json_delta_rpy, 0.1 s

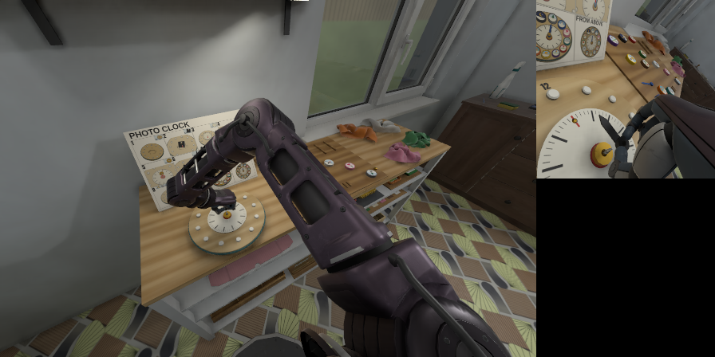R 522 -109 69, 0 -5 -100, 21 -98 5, 5, tips 15 26 90, 16 49 92, 6 38 53, -8 35 47, -18 35 43. Base. Camera 124 -41 555, 64 -37 -67, -50 -87 0

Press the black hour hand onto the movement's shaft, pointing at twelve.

{"arm": {"position": {"x": 0.3, "y": -0.8, "z": -0.1}, "rotation": {"roll": 0.3, "pitch": -0.1, "yaw": 0.2}, "grip": 0.00}}
